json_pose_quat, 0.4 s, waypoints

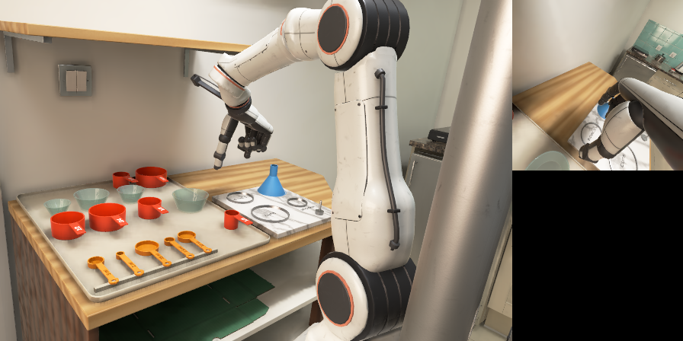R 619 -317 1021, 24 -2 -97, 9 -99 4, 77, tips 22 -1 176, 22 133 178, 9 62 105, -14 57 94, -30 56 84. Base. Camera -110 490 1328, 60 -75 -30, -76 -64 9
{"arm": {"position": [0.619, -0.317, 1.021], "rotation": [0.016, 0.992, 0.048, 0.120], "gripper": 0.077, "thumb": [0.022, -0.001, 0.176], "index": [0.022, 0.133, 0.178], "middle": [0.009, 0.062, 0.105], "ring": [-0.014, 0.057, 0.094], "little": [-0.030, 0.056, 0.084]}, "base": [0.000, 0.000, 0.000]}

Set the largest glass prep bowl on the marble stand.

{"arm": {"position": [0.653, -0.206, 0.975], "rotation": [0.006, 0.970, 0.242, 0.016], "thumb": [0.022, 0.000, 0.176], "middle": [0.009, 0.062, 0.106]}}
